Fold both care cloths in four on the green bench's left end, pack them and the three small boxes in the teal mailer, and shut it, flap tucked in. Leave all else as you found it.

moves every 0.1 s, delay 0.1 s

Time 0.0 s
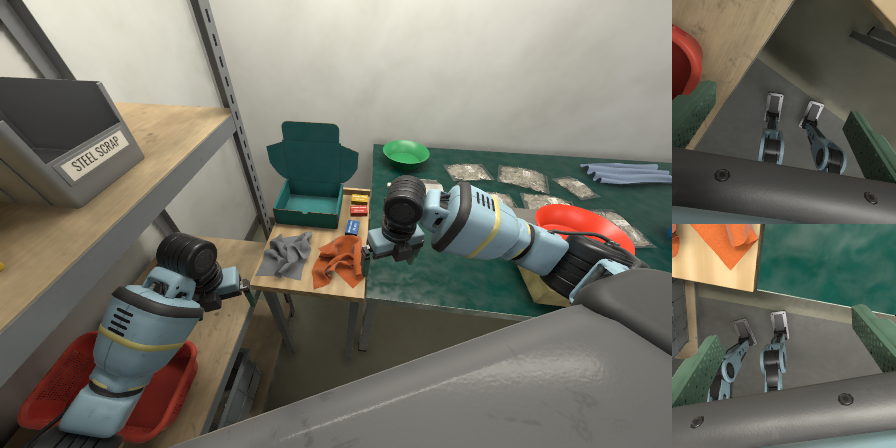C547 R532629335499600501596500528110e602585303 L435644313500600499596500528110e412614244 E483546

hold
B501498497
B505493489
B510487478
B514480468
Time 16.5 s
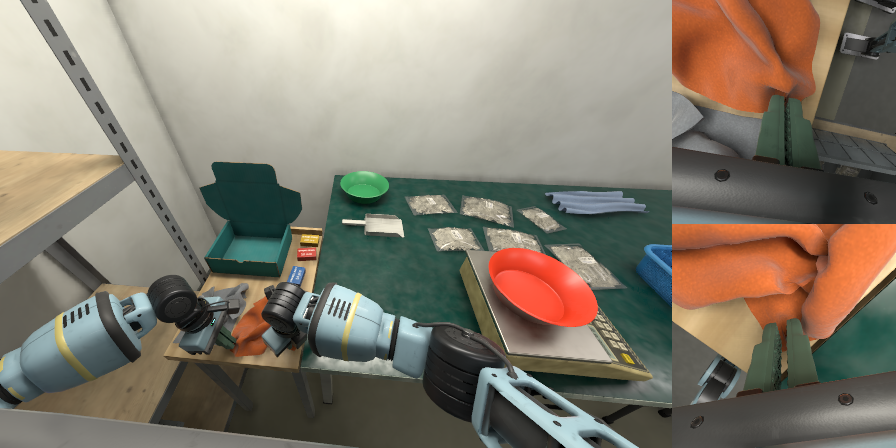C543 R471664315491599509565499576007e546599279 L435660310524597498492500400002e372593255 E505542

R500503499499500501497
hold
R501503500500500500505
hold
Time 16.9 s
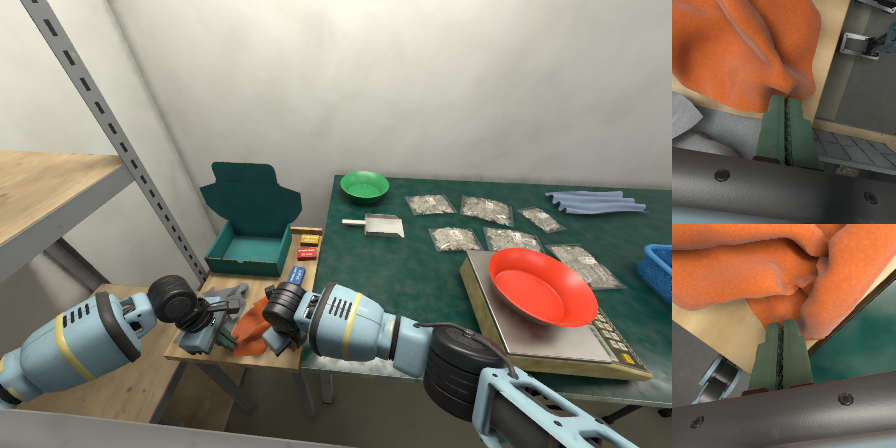C543 R471664315491599508565500576004e546600279 L435660310524597498492500400002e372593255 E505542

R501503500500500500495
hold
hold
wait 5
R503502499499499500500 L502500500
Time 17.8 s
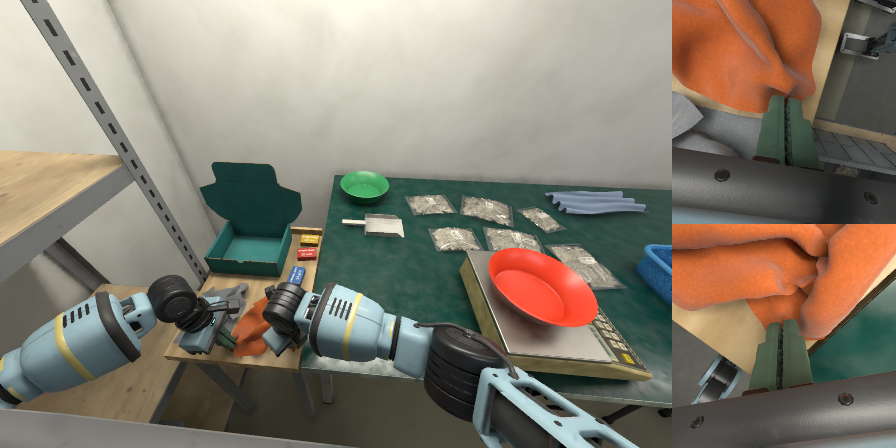C543 R471664315491599509565500576002e546600279 L435660310524597498492500400002e372593255 E505542

R505501498499498500500 L504499500
R507499497500497500500 L506499500500500501500
R509497496500496500500 L507498499
R511495496500495500500 L509497499500500501500
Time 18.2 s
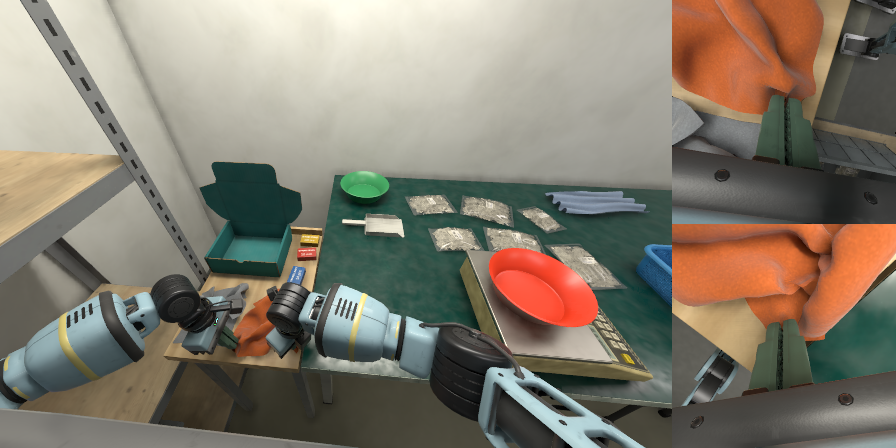C543 R474664313490599508562500579002e550600279 L437660310523597498492500400002e373594255 E505542

R512493496500494500500 L511497499
R514492496500493500500 L513497499500500501500
R516492495500492500500 L514496499500500502500
R518491495500492500500 L515494499500500502500
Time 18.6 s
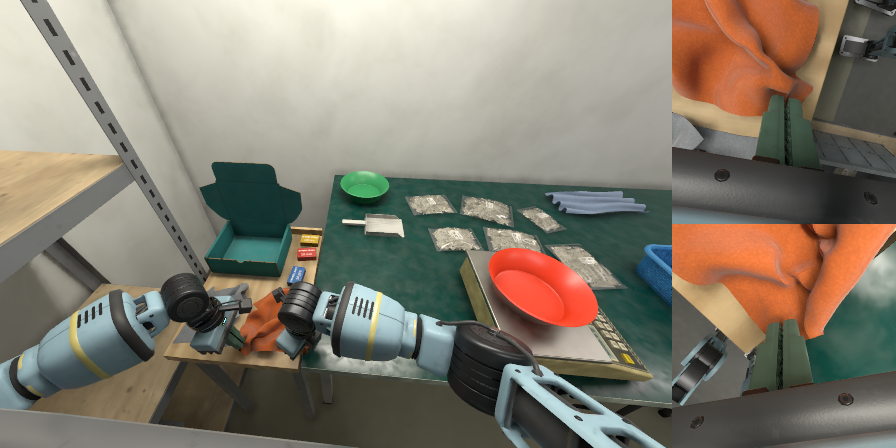C543 R479660312489599507555500584002e556600280 L442658310522598498492500400002e375596257 E505542

R520489496500491500500 L516493500
R521487497500490501500 L518492500500500502500
R522487497500489501500 L519492499
R522487498500490500500 L519491500501500502500
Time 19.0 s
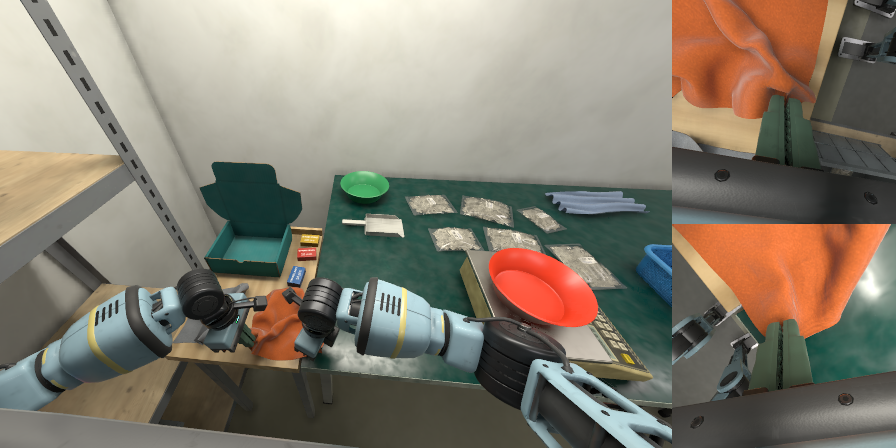C543 R489654310487599506540499592002e569598281 L450655310519598498492500400002e381599262 E505542

R522487498501491499500 L518490500502500502500
R522487500503492499500 L518489501503500501500
R522487502504494499500e523489502 L519489502504501500500
R522486503504495499500 L519487505505500500500
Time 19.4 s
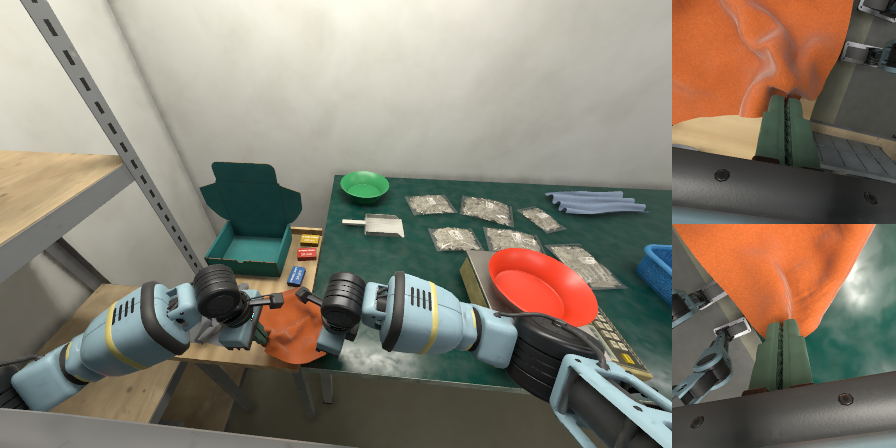C543 R499649310488599509529495596002e580595282 L458650310517599503492504400002e386601266 E505542

R522486505504494499500 L519486507505500500500
R522487507505494499500 L519486507505500500500
R522486508505494499500 L518485509505500501500
R522485509504494499500 L518484509505500501500
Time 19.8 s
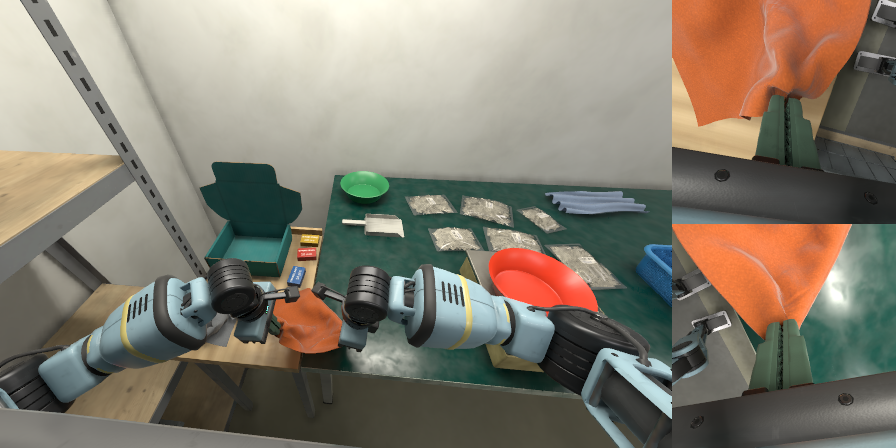C543 R508643312488598514521488597002e587591282 L466644313517598510492511401002e390603269 E505542

R521485509504495499500 L518483511505500500500
R520484510505495499500 L517483511505500500500
R520484510505495499500 L516483511505500500500
R519484510505495499500 L516483510505500500500
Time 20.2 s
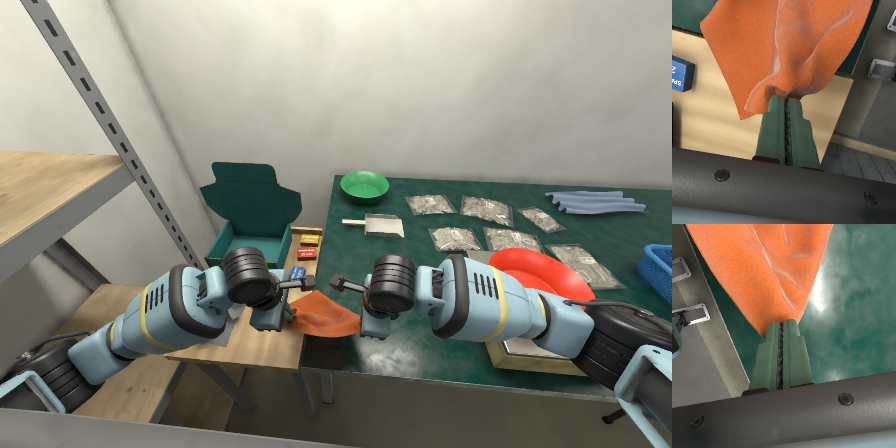C543 R517636316488597520513481597002e596586281 L473637318516597517492519402002e397603275 E505542

R518484510505496499500 L515483510505500500500
R517483510505498499500 L515482510505500500500
R517482511505499499500 L515482511506500500500
R517481511506500499500 L514482512506500500500
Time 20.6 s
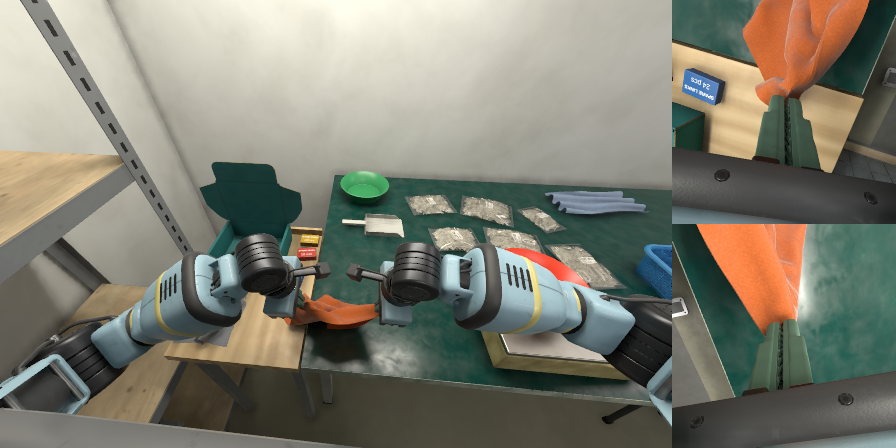C543 R526627322488595528507472596002e605580279 L481628323516595526492527404002e405601282 E505542

R516481512506500500500 L514481513506500500500
R516481513505500500500 L513480513506500499500
R516481514505500499500 L513480513505500499500
R514480514506500499500 L513480513505500500500
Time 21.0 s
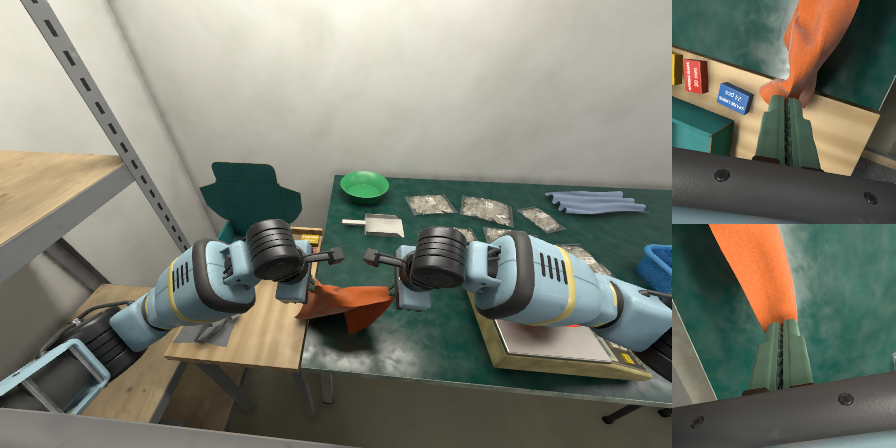C543 R534619327489593536507464593002e611575278 L487619329517593534493535407002e411599288 E505542

R513480514506500500500 L512480513506500500500
R513479514506500500500e510486498 L512479513506500499500
R512479513505500499500 L511479513506500499500
R510480512505500499500 L510480513505500500500
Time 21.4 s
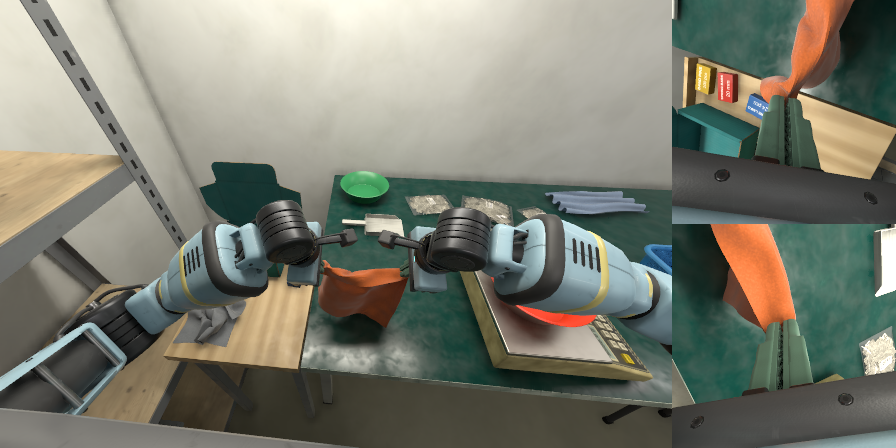C543 R539610332490589544507457590002e614571277 L492611334517590541493542410002e415596292 E505542

R509481512505500500500 L508480512505500500500
R508482511504500500500 L507481511504500500500
R507483510503500500500 L506483510504500500500
R505485509503500500500 L505485508503500499500
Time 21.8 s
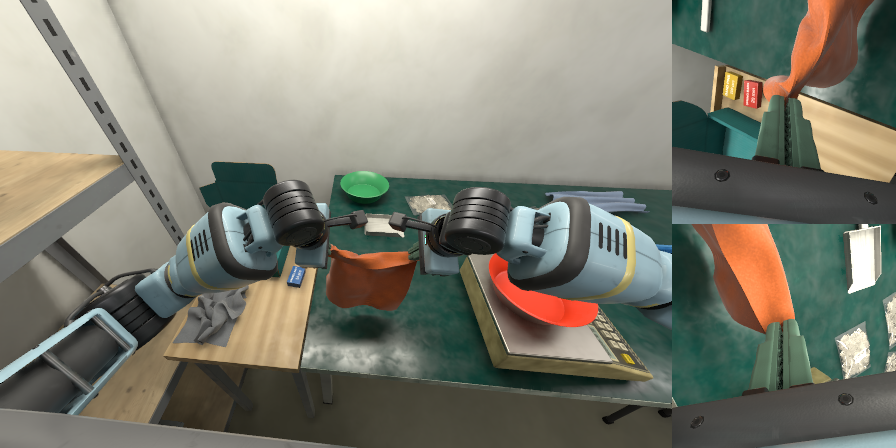C543 R543601338490586550507451587002e616566276 L495602340517586547493549413002e420590297 E505542

R504487508503500500500 L505487507503500499500
R503489507503501500500 L504489506
R503491505 L503490505502500500500
R502493504501500500500 L502492504
